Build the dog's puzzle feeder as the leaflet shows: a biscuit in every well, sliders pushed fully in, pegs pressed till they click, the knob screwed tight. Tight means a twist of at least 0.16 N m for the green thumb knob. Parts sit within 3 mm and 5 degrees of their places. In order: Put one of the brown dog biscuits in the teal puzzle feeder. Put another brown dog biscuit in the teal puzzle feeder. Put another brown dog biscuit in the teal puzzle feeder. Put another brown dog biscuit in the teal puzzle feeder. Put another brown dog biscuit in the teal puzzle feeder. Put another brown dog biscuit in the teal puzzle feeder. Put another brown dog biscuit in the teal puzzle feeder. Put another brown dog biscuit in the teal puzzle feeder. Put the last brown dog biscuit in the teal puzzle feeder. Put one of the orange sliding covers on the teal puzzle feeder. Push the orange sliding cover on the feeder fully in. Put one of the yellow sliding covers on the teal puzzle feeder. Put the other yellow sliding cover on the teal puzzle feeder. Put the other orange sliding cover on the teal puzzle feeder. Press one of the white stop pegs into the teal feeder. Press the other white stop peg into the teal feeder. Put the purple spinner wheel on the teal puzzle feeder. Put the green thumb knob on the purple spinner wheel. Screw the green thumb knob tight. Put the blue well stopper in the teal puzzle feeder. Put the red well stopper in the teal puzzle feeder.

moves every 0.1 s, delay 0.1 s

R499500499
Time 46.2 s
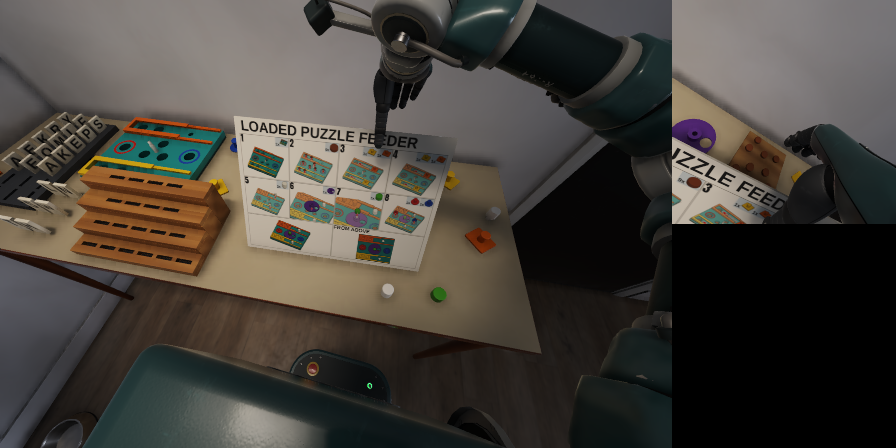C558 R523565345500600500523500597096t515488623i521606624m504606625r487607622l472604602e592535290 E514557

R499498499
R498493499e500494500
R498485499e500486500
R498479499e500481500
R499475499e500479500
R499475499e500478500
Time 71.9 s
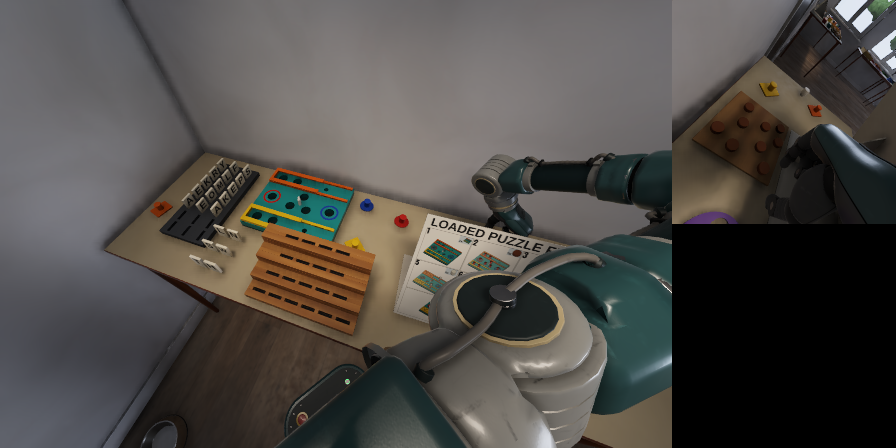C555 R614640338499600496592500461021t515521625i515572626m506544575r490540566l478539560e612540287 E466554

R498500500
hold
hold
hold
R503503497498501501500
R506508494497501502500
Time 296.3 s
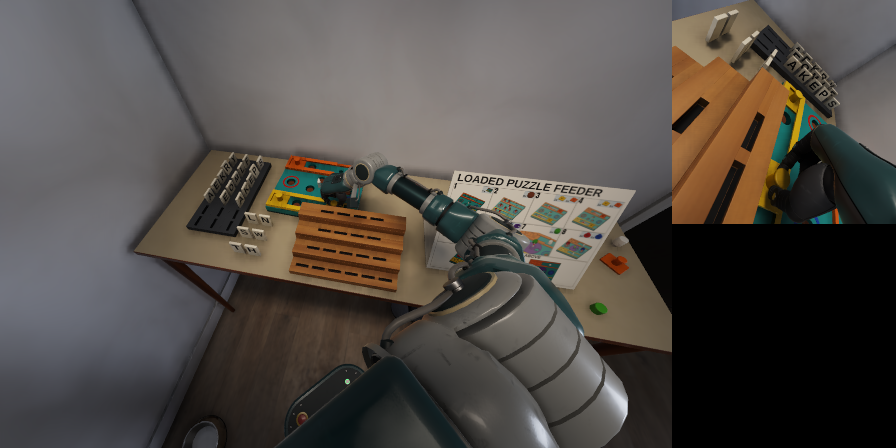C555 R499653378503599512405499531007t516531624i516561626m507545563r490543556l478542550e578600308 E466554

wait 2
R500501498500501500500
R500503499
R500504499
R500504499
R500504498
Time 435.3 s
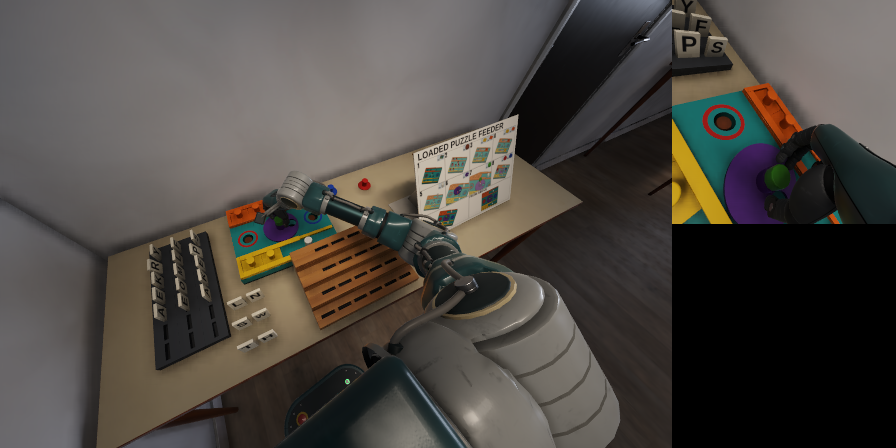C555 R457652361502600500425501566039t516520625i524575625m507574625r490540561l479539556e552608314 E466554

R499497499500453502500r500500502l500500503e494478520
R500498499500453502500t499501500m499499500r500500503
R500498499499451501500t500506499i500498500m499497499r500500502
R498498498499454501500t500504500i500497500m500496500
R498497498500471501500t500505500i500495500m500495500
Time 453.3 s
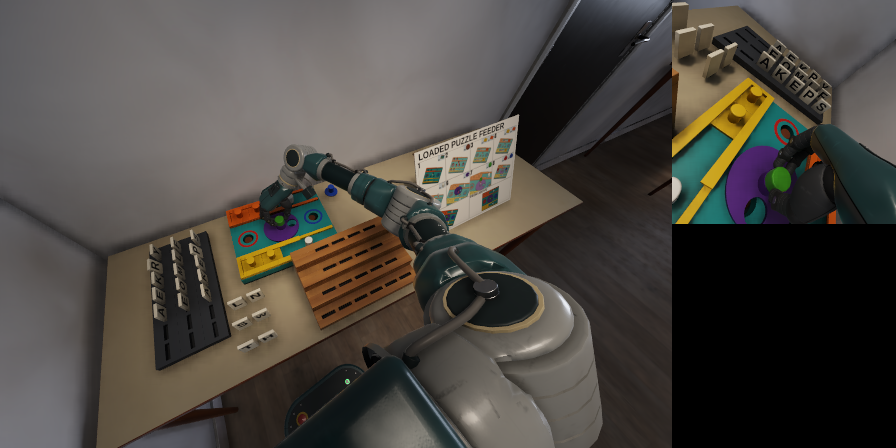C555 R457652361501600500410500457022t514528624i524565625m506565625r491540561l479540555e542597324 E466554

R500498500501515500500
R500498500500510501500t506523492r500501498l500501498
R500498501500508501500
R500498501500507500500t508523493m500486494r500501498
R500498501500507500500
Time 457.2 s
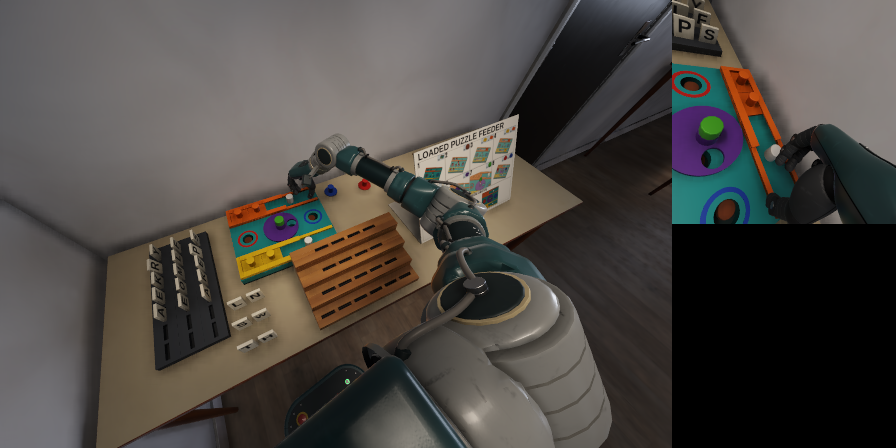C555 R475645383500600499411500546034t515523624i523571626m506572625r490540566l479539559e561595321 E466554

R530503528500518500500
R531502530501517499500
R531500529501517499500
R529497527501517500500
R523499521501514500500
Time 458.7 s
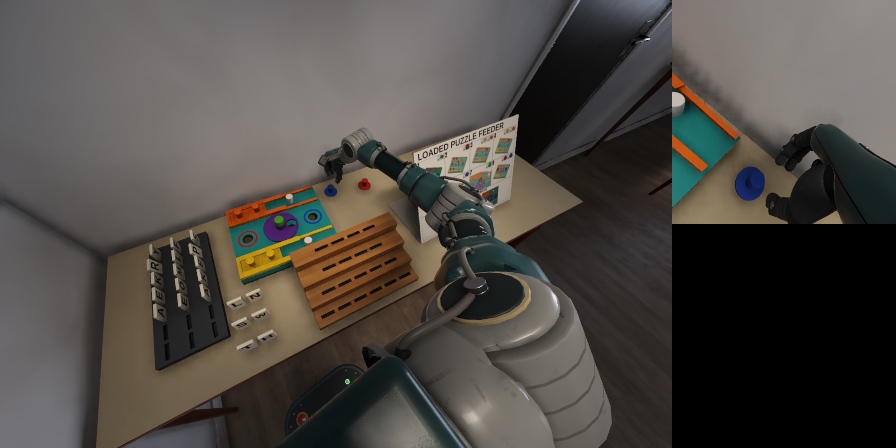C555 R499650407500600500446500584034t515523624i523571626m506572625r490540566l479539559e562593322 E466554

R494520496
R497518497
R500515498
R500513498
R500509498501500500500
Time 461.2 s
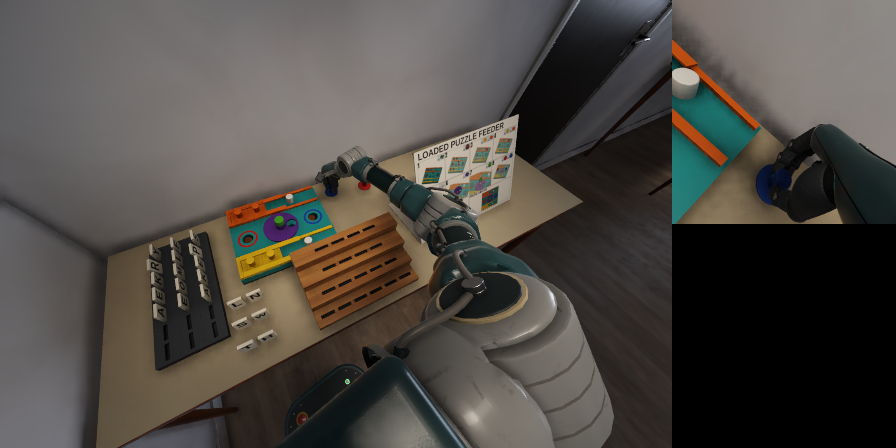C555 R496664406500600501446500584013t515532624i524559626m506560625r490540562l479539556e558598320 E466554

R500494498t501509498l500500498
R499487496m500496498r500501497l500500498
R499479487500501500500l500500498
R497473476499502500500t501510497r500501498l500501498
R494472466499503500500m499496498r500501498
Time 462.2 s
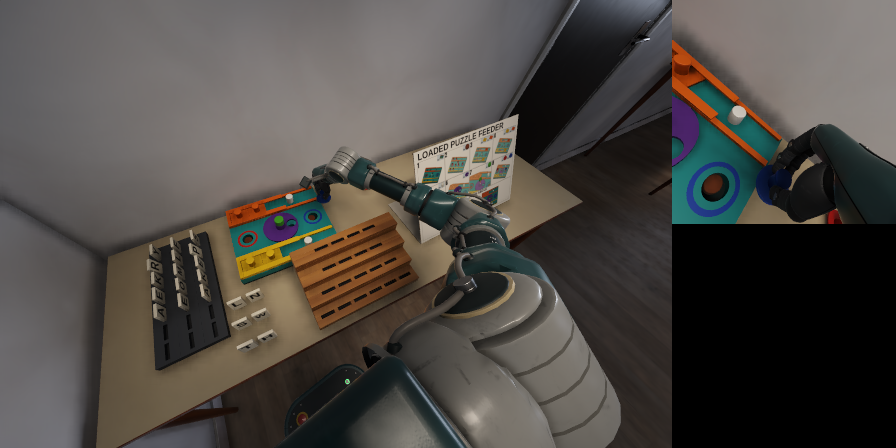C555 R489649383500600500450500587013t515532624i524559626m506560625r490542556l478541551e570597315 E465554

R482508476500502500500
R491512487e495505498
R497510495
hold
hold
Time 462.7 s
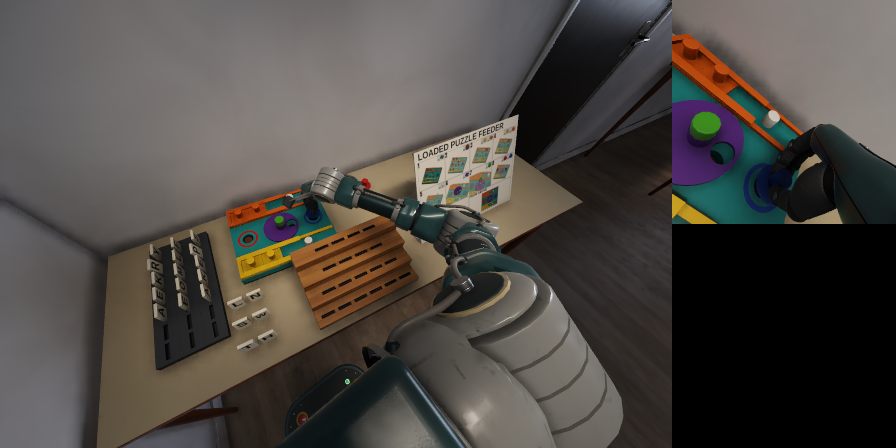C555 R482654373500600500453500588012t515532624i524558626m506560625r490543556l478541551e568602313 E466554

hold
hold
R499500498
R498503497
R498505497
R499505498
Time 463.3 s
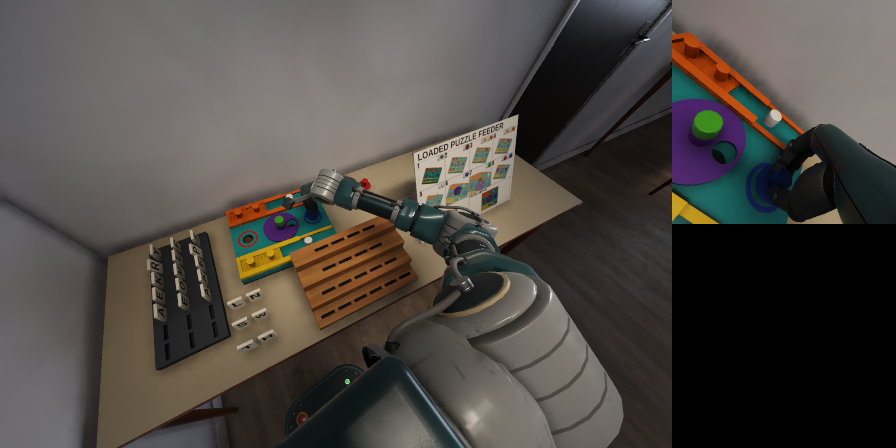C555 R481654373500600500453500588012t515532624i524558626m506560625r490543556l478541551e567602313 E466554

R499504498
R499504498
R500505498
R500505499
R500505499
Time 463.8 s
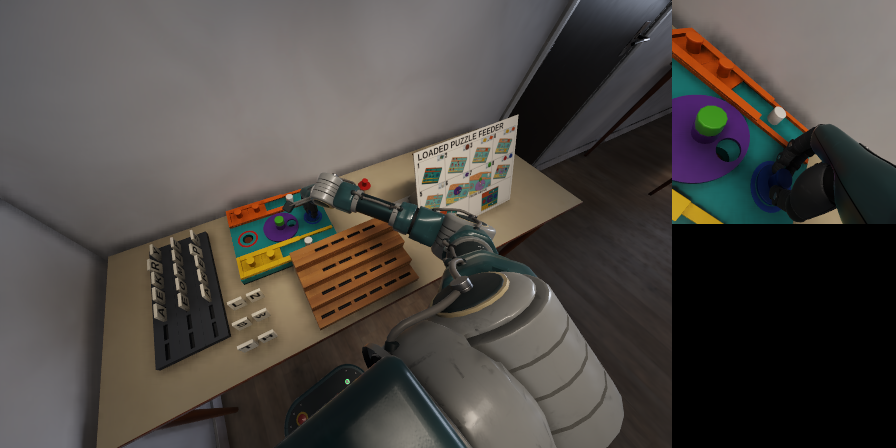C555 R481658372500600500453500588012t515532624i524558625m506560625r490543556l478541551e567604312 E466554

R500504499
hold
R500499499
hold
hold
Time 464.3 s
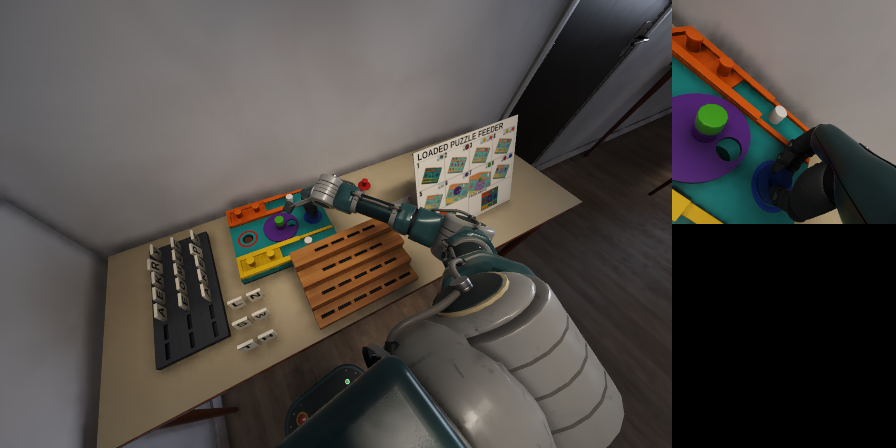C555 R481658373500600500453500588012t515532624i524558625m506559625r490543556l478541551e566604312 E465554

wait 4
Rt500508498i499496499m500497499
Rt500503500i500499500m500499500
Rt500499500i500501500m500501500
Rt500499500i500501500m500501500
R500500498t500498500i500502500m500502500
Rt500498500i500503500m500503500
Rt500495500i500507500m500507500r500499501l500499501
Rt500494500i500510500m500508500r500499502l501498503
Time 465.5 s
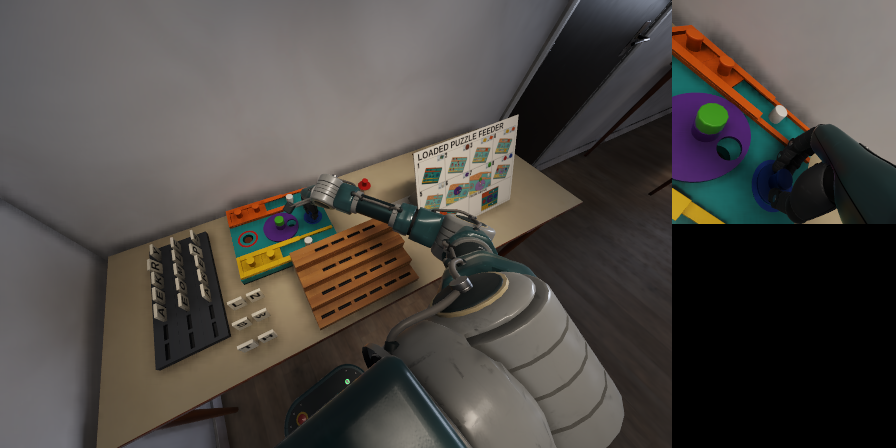C555 R481658372500600500453500588019t514528625i524561626m506563625r490543556l478541551e566604312 E466554

Rr500498506l501498505
Ri500504500r500499504
Rt501500500m501501500r501497504
Rr500499505l500500502
R500498499
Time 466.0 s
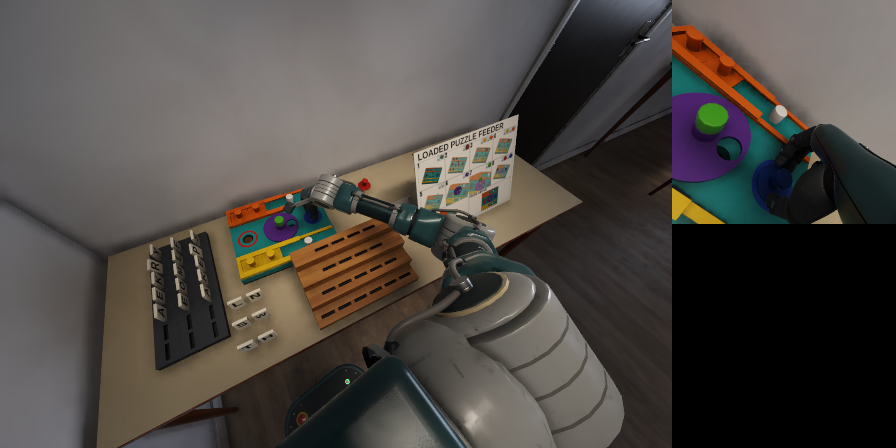C555 R481658372500600500453500588032t514523625i524570626m506570625r490541561l479539556e567604312 E466554

R501493500l500500502
R503487502500501500500t500499500i500501500m500501500
R513489508500505500500l501500502
R523495515500510500500
R528500518500514500500
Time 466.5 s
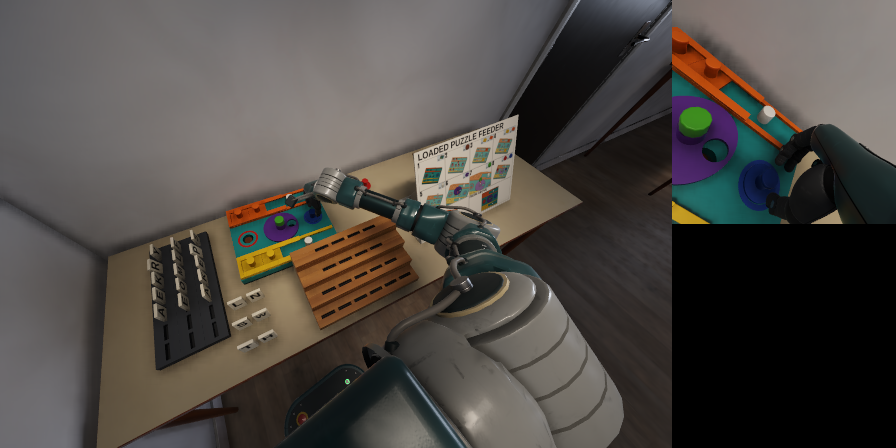C555 R485655375500600500458500591033t515523625i524571626m507571625r490540566l479539559e568602313 E466554

R528502519500517500500
R528500521500518500500
R530499523500518500500
R535497526501518499500
R538495529501518499500
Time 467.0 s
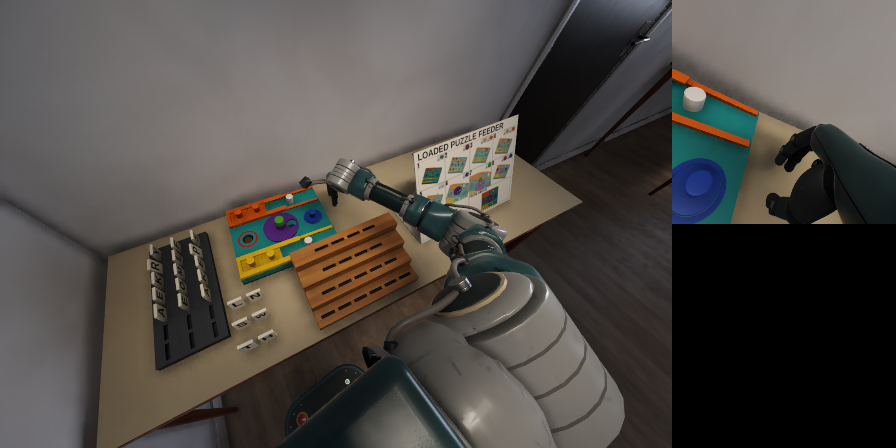C555 R499655386500600499485501599033t515523625i524571626m507571625r490540566l479539559e570601312 E466554

R537493530500519500500e499492507
R535491529500519500500
R536490529500518500500
R536490528501517499500
R532490524501517499500
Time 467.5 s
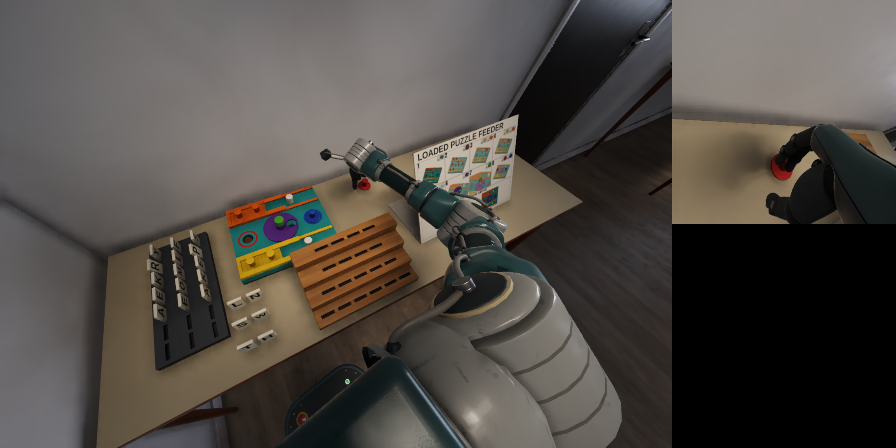C555 R521651405500600499523501597033t515523625i524571626m507571625r490540566l479539559e569598315 E466554

R526491518500517500500
R518494511500513500500
R511498505501509499500
R505500501
hold
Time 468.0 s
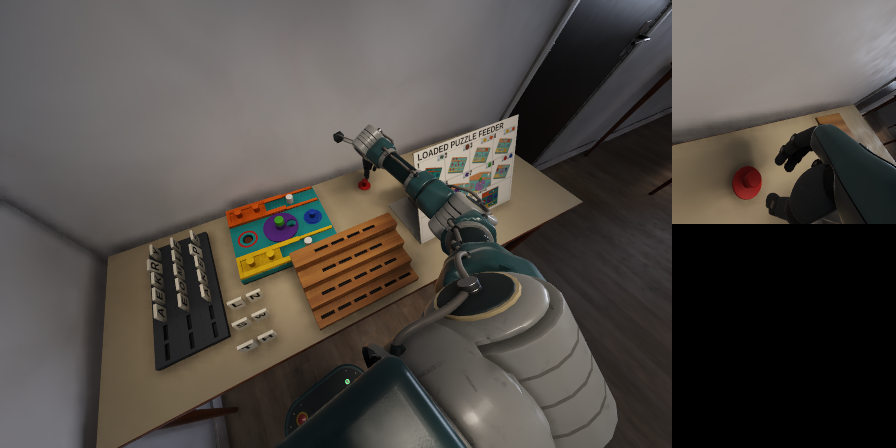C555 R532649413500600500546500589033t515523625i524571626m507571625r490540566l479539559e565597318 E466554

R500499499
R500499499500500500500
hold
R499500499
R497506500
R495513502
R493518503
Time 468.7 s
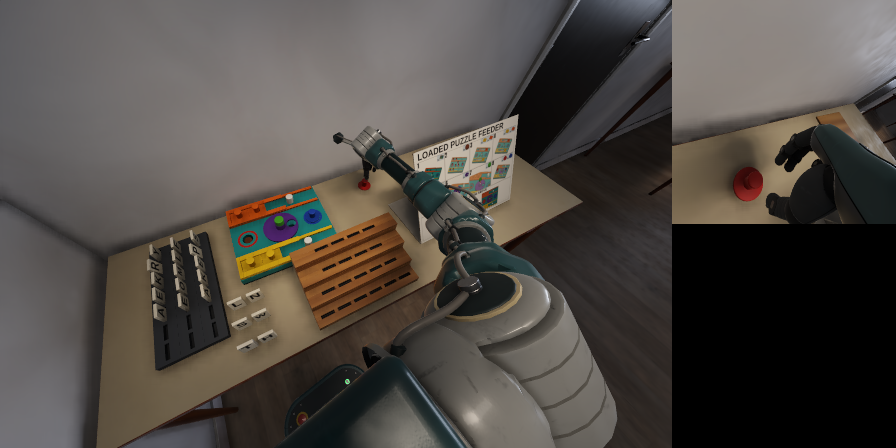C555 R531651413500600500546500589033t515523625i524571626m507571625r490540566l479539559e564597319 E466554

R492520503
R495519502
R498517500
R499514498
R500512498
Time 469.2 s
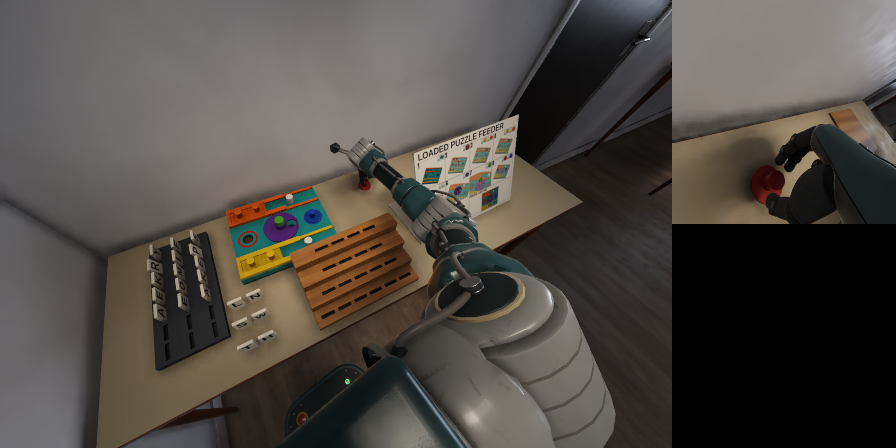C555 R529661415500600500546500589033t515523625i524571626m507571625r490540566l479539559e557600319 E466554

R500507498
hold
hold
Rt500504500i500496500m500497500
Rt500506500i500494500m500495500
Ri500494500
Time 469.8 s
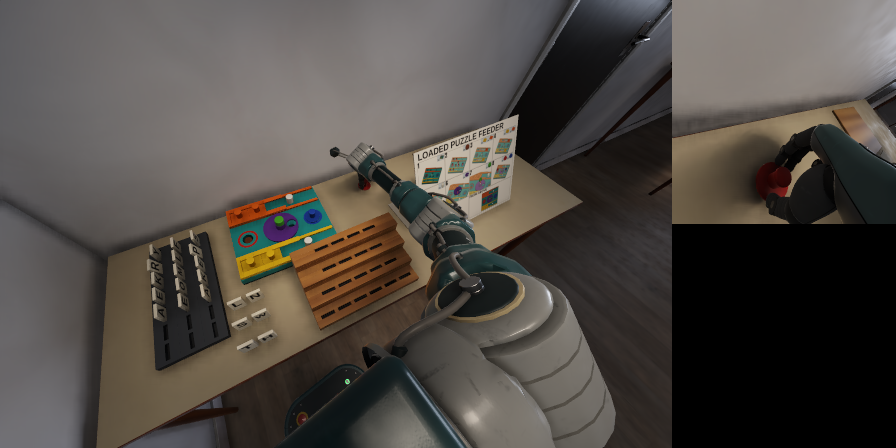C555 R529664415500600500546500589032t515523625i524570626m507570625r490540566l479539559e556601319 E466554

Rt500505500i500494500m500495500
Rt500505500i500494500m500495500
Ri500494500m500495500
Rt500505500i500493500m500495500
Rt500500499i499499499m500495500
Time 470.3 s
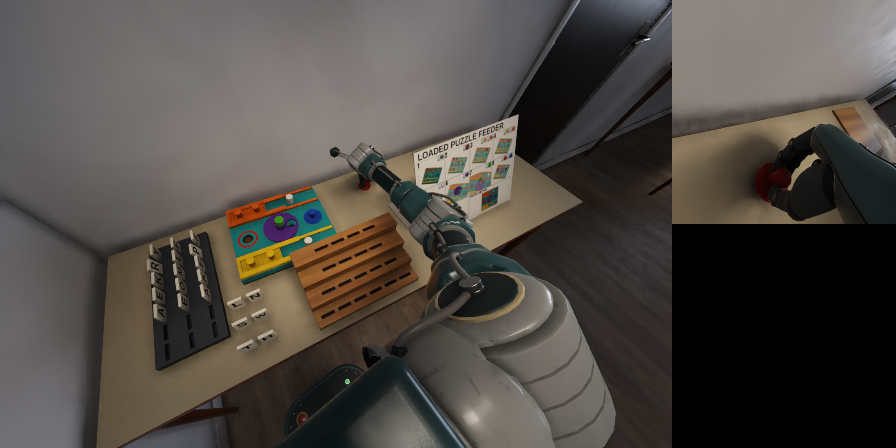C555 R529664415500600500546500589016t515531625i524561626m507562625r490540566l479539559e556601319 E466554

Rt500500499m500495500
Rt501506498i499495498m500499499
Rt501512498i499492499m500499499r500500498l500500499
Rt501513497r500500497l500500497
Rm499497498l501500497
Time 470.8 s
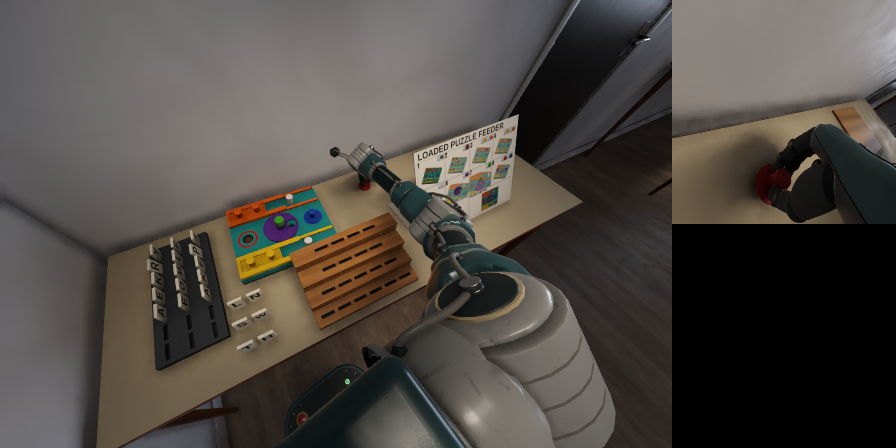C555 R529664415500600500546500589014t515531624i524559626m507559625r490540565l479539559e556601319 E466554

Rr500500497
Rr500500497l501501498
hold
Ri499492497r500500497l500500498
R500498498m500496499l500500498
R498493497t502511497r500501497l500500498
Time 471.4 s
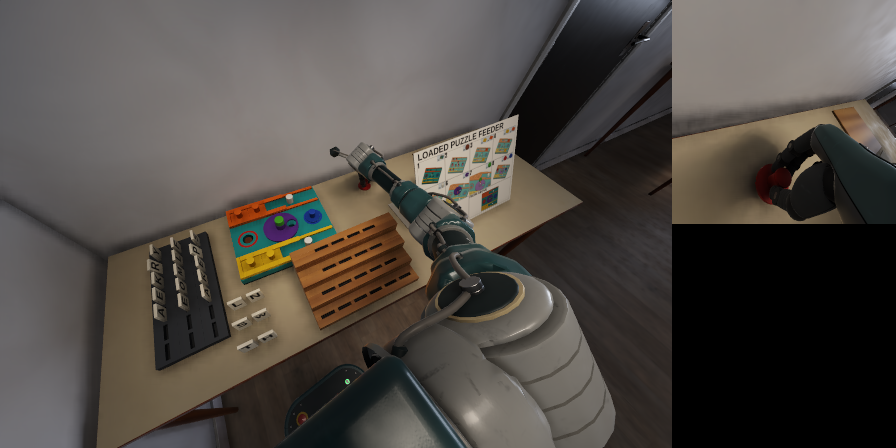C555 R529664415500600500546500589012t514532624i524559627m506559625r490540561l479540555e556601319 E466554

R494486495t502512497l500501498
R484480488500497500500r500501498
R474477480500494500500m500496498r500501498l500501499e510498498
R465478474500491500500t503513497i498492498r500501499l500501499e509499498
R459479472500489500500t503513496i498491497r500501499
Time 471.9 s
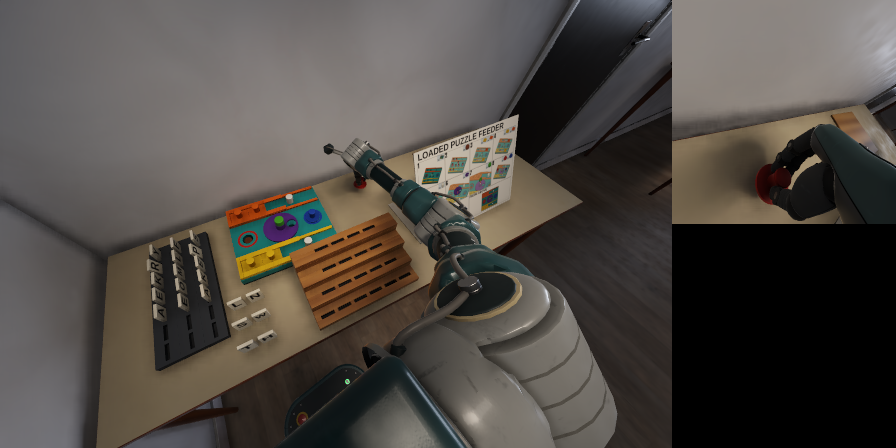C555 R522657410500600500542500591012t514532625i525559626m506559625r490541557l478541552e559600318 E466554

R457482471500488500500r499502499
R456485471499488500500
R455486472499486500500
R455486473500484500500
R456487473500482501500
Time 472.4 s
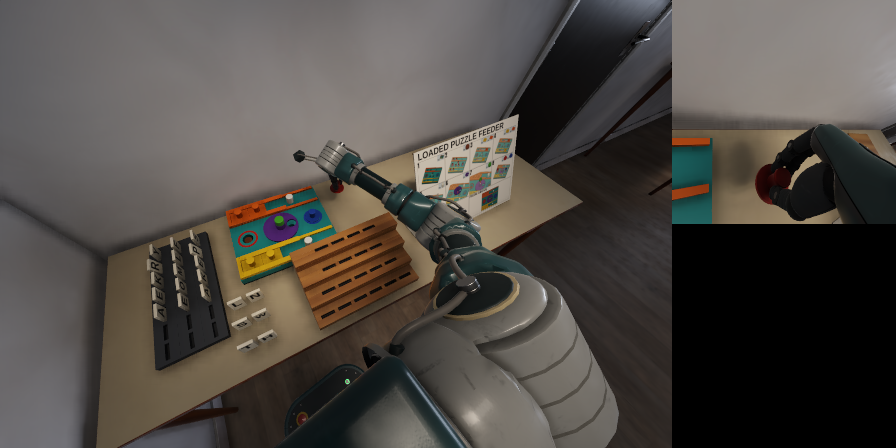C555 R500647395500600500520500598012t514532624i525559626m506559625r490543556l478542551e559602317 E466554

R458488474500482501500e493499503
R459489475500482500500
R460490475499482500500
R459491474499482500500
R457491473500482500500
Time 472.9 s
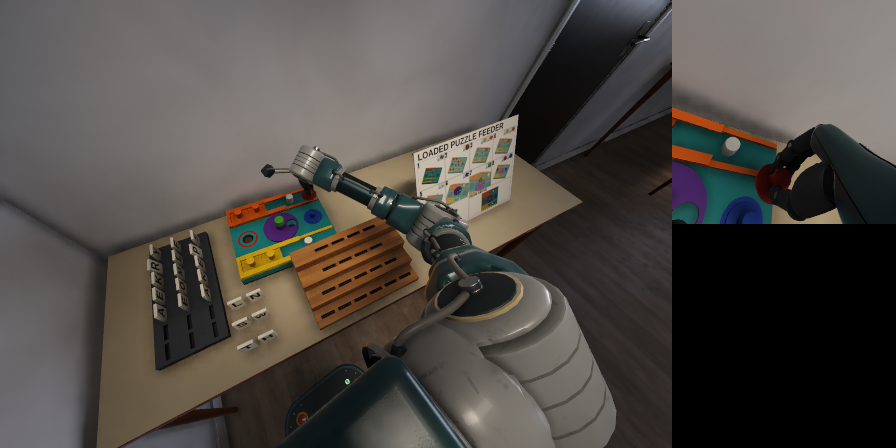C555 R477642382500600500487500599012t514532624i525559626m506559625r489543556l478542551e554603318 E465554

R455493472500483501500
R455495470500485501500
R455499470500489500500e473504501
R455503470500494500500e468505499
R457511470500497500500
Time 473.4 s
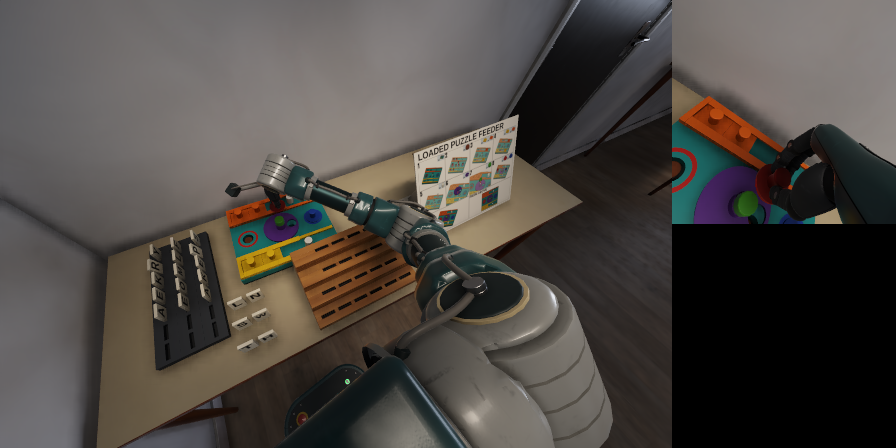C555 R453639366500600500459500591012t514532624i525559626m506559625r489543556l478542551e542605318 E466554

R460518469500497500500
R465524472500497500500
R470525476
R481523484
R490517491
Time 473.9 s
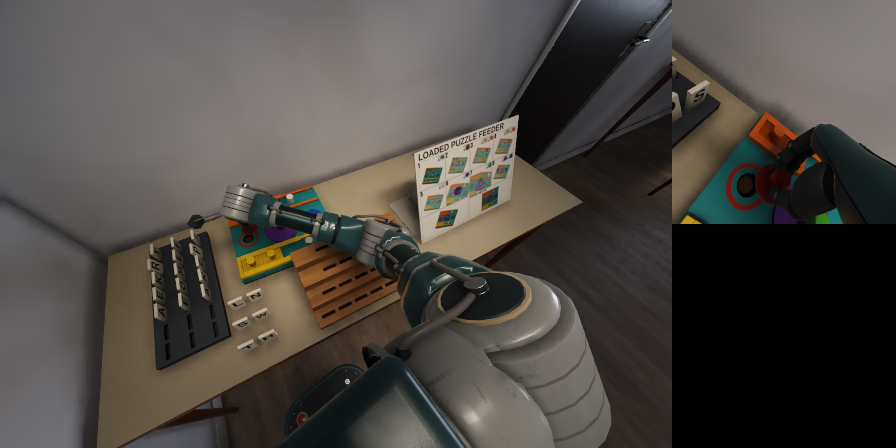C555 R433649352500600500454501589012t514532624i525559626m506559625r489543556l478542551e526611313 E466554

R497509496
hold
hold
hold
R501499499502499502500
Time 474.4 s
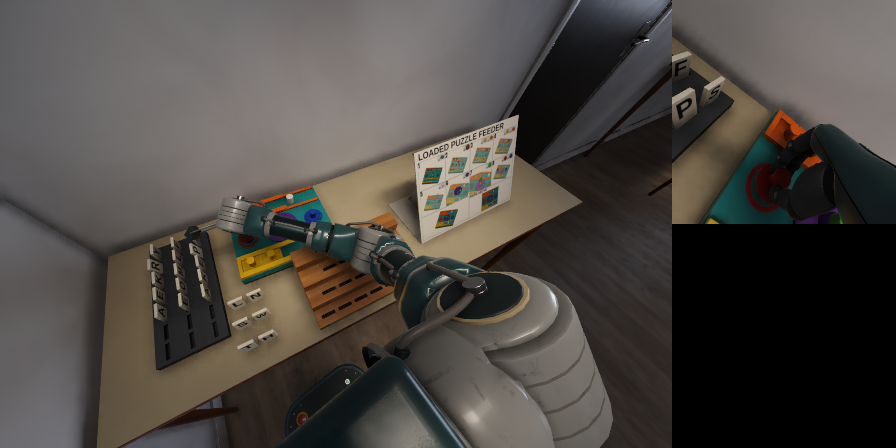C555 R431654350500600500454500589012t514532624i525559626m506559625r489543556l478542551e524613311 E465554

R502500498503498503500
R502500498503499504500
R501499498503500504500
R500499498502500502500
hold
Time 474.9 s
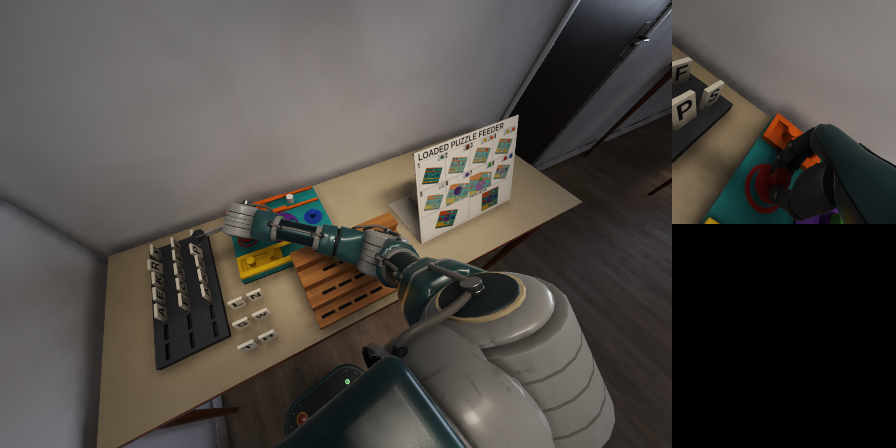C555 R431654350494600504453494588012t514532624i525559626m506559625r489543556l478542551e528614310 E466554

hold
hold
R500500499
R500502499
R501504500
R501505499
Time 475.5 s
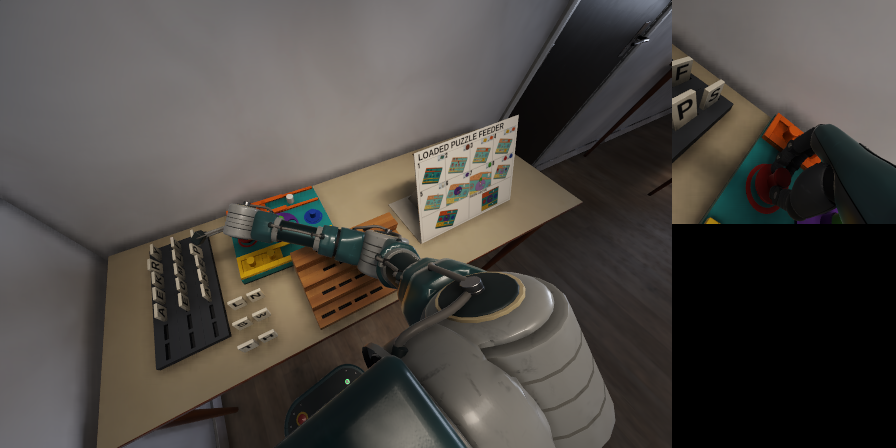C555 R431654350494600504453493588012t514532624i525559626m506559625r489543556l478542551e528614310 E466554

R500505499
R500504499
R500504499t504513496i497490496e500498502
R500504499
R500505499
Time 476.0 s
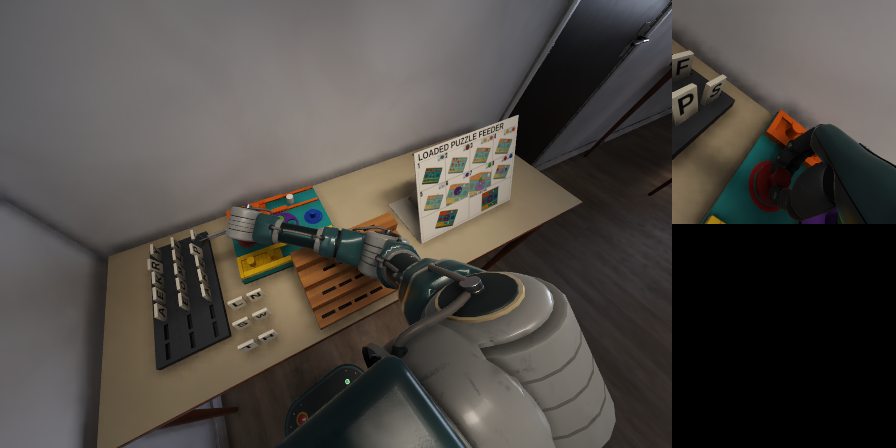C555 R431657350494600504453493588012t515532624i524559626m506559625r489543556l478542551e528614310 E466554

R500504499
R500504499
R500499499
hold
hold
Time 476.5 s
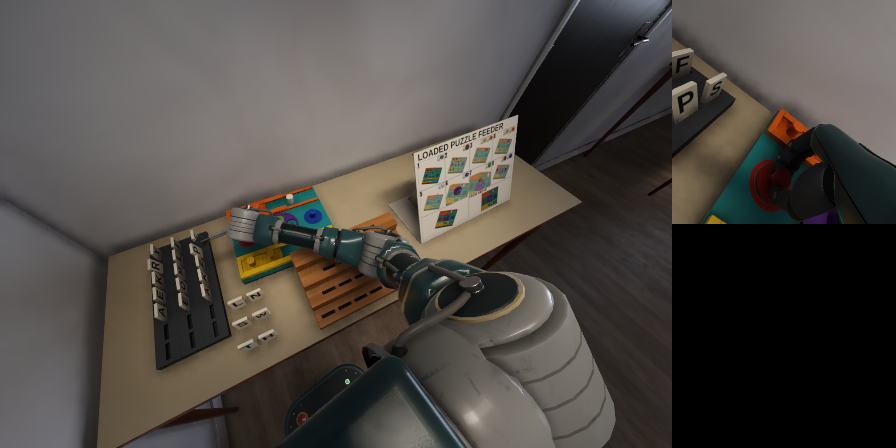C555 R431658350494600504453494588012t515532624i524559626m506559625r489543556l478542551e528614310 E465554

hold
hold
hold
R500500499497501498500t502513497i498490497
R499500500495501497500t501510498i498492498m500498499
R499500499496500498500t500503499i499497499m500499499
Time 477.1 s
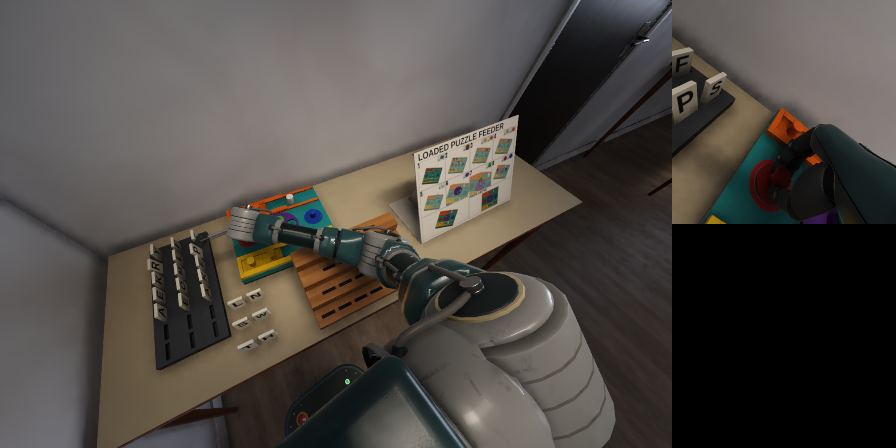C555 R431658350495600503454496588012t515532624i524559626m506559625r489543556l478542551e527614310 E466554

Rt500500499i500501500m500501500
Rt501499499i500502499m500501500
Rt501499500i500502500m500502500
R500499499t500498500i500502500m500503500
Rt500495500i500507500m500506500r500499501l500499501
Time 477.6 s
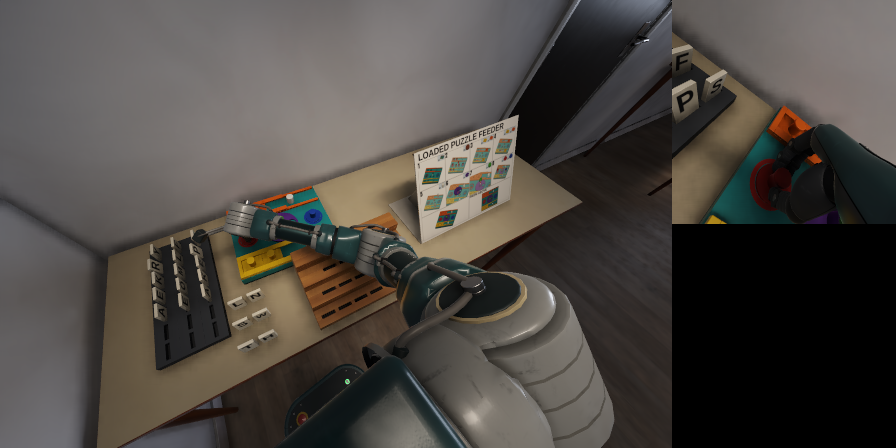C555 R431658350497600499453500589016t515530624i524561626m506560624r489543556l478542551e526614310 E466554

Rt500493500i500509500m500509501r500499502l500500503
Rt500495500r500498506l500499504
Rt500498500r500499504l501497504
Rr500499507l501498505
hold
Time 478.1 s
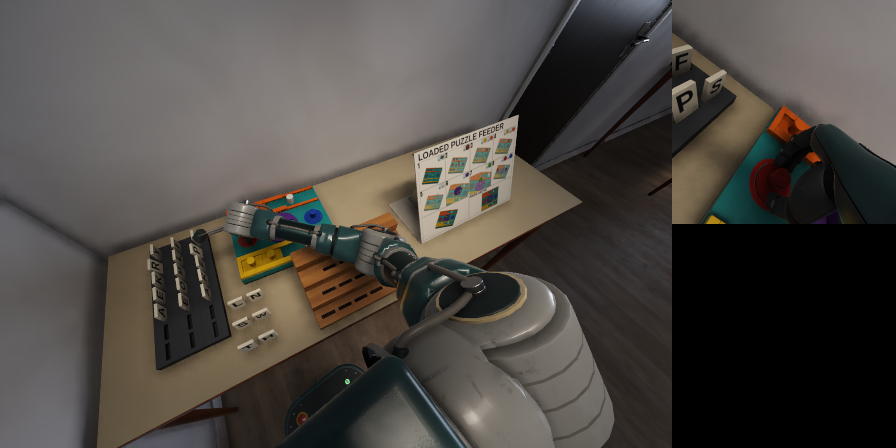C555 R431658350497600499453500589032t515523624i524570626m506569625r490541560l478541554e526614310 E466554

R500498499i500500499r500499503
R500491499r500500502l501500501
R502482500501500499500t500498500i500502500m500503500
R514475504t500492500i500508500m500508500
R528471510500499499500t500491500i500508500m500509500
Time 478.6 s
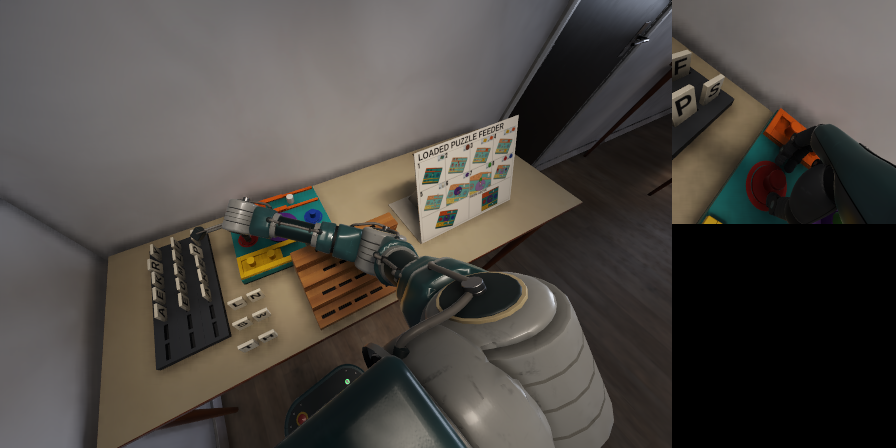C555 R432654350497600499453499589033t515523624i524571625m506571625r490540566l479539559e527613311 E466554

R541473513500499499500
R547475513500499499500e542487511
R549477509501498499500t500499500e546485509
R549477506501498499500
R550478503500498499500
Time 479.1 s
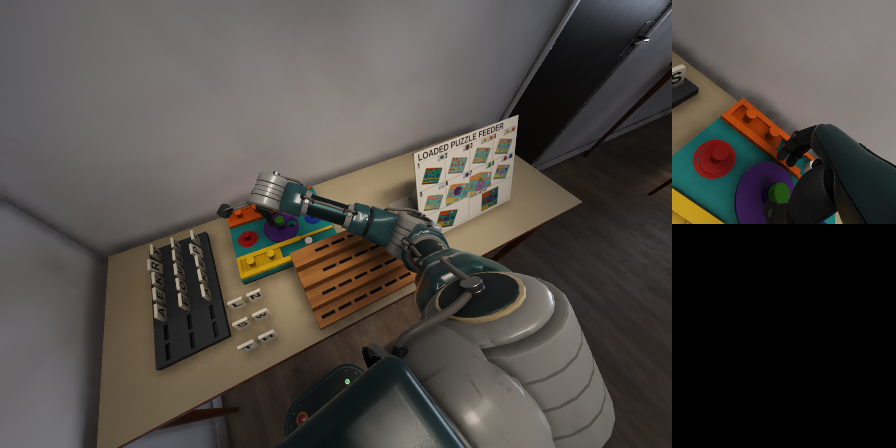C555 R453640357499600501452499587050t515514624i524579625m506579625r490540566l479539559e546607316 E466554

R551478503500498499500
R551478502500498499500
R550478501499497500500
R548479500
R544481500500499500500
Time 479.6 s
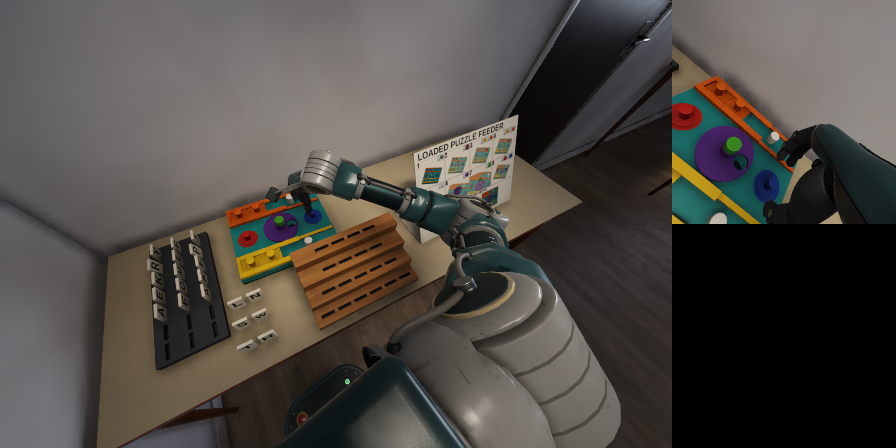C555 R481629359500600501448499585050t515514624i524579625m506580625r490540566l479539559e573595315 E466554

R533485500500499499500
R521490499500499499500e522474496
R509495499
hold
R500500499
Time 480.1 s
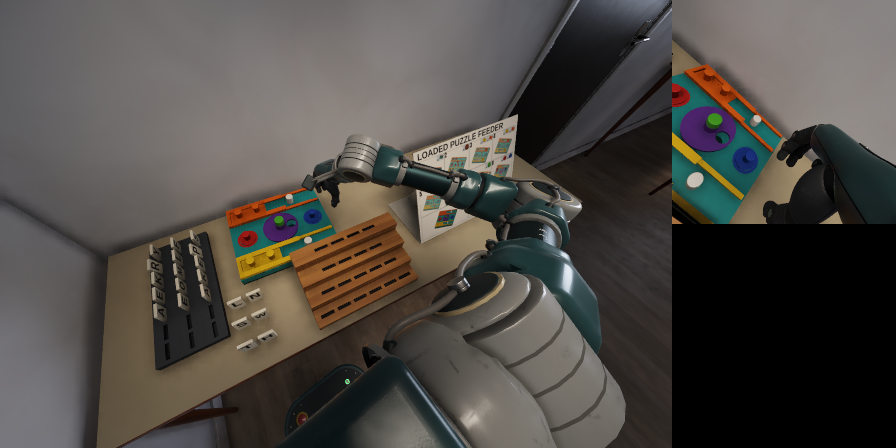C555 R496622359500600501446499584050t515514624i524579625m506580625r490540566l479539559e588581312 E466554

hold
hold
hold
hold
hold
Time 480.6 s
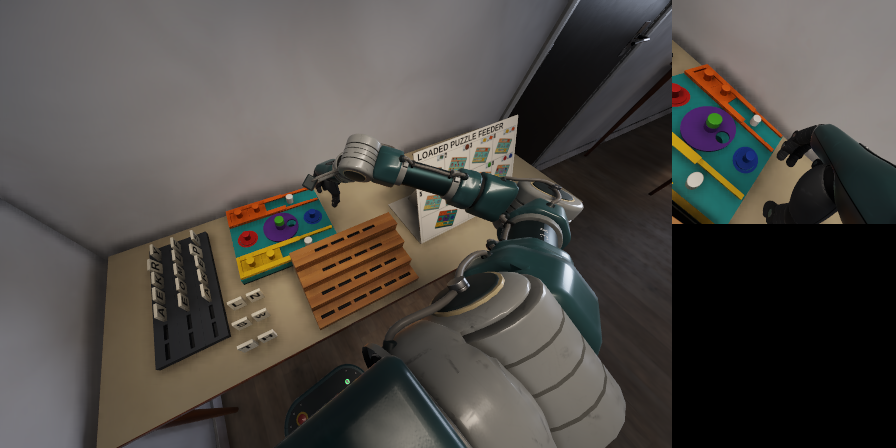C555 R496622359500600500446500584050t515514624i524579625m506580625r490540566l479539559e588581312 E466554

hold
hold
hold
hold
hold
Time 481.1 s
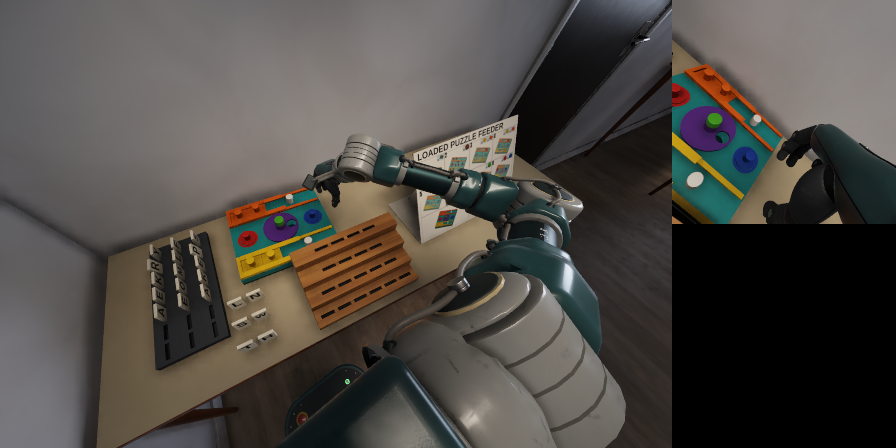C555 R496622359500600500446500584050t515514624i524579625m506580625r490540566l479539559e588581312 E466554

done
